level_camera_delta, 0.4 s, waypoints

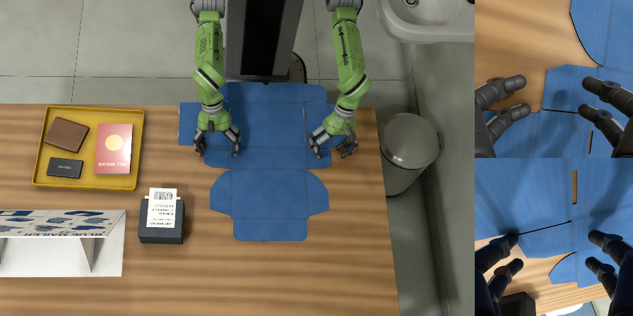R 8 1548 697, 12 90 -43, 98 -19 -11, 80, tips 18 -48 146, 18 48 147, -18 48 147, -18 -48 147. L 344 1559 695, -13 89 -43, -97 -21 -14, 60, tips 18 38 138, 18 -38 139, -18 -35 137, -18 38 139. Base. Camera 2399, 4 92 40, 100 -4 0

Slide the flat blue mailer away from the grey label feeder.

R506475523509498500499t502501501i500500500m500500500r500500500 L504474484506506506501t500500500i500500500m500487503r500500500 B500500500
